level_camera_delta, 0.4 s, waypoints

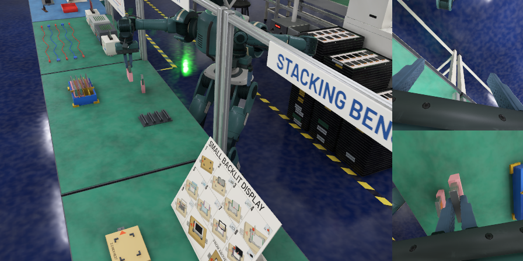R -348 766 1777, 0 100 0, -94 0 -33, 11. L 189 729 1527, 0 100 0, 84 0 -55, 110. Base. Camera 960, 0 55 83, 100 0 0

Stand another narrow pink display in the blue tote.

R354500480501495500497 L500500500 B500500500
